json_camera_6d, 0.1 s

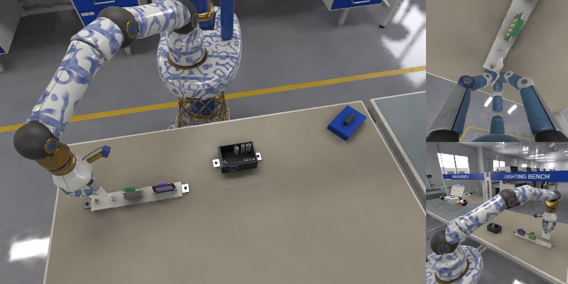R -331 129 740, 4 52 85, 10 85 -52, 0, tips 0 -9 146, 6 5 146, -6 5 145. Base. Camera 1663, -4 -51 -86
{"arm": {"position": [-0.331, 0.129, 0.740], "rotation": [0.994, -0.108, 0.017, 0.101, 0.846, -0.523], "gripper": 0.000, "thumb": [0.000, -0.009, 0.146], "index": [0.006, 0.005, 0.146], "middle": [-0.006, 0.005, 0.145]}, "base": [0.000, 0.000, 0.000]}

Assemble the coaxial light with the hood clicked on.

{"arm": {"position": [-0.314, 0.105, 0.714], "rotation": [0.998, 0.015, -0.058, -0.043, 0.853, -0.520], "gripper": 0.006, "thumb": [0.000, 0.008, 0.137], "index": [-0.010, -0.009, 0.133], "middle": [0.010, -0.007, 0.133]}, "base": [0.000, 0.000, 0.000]}
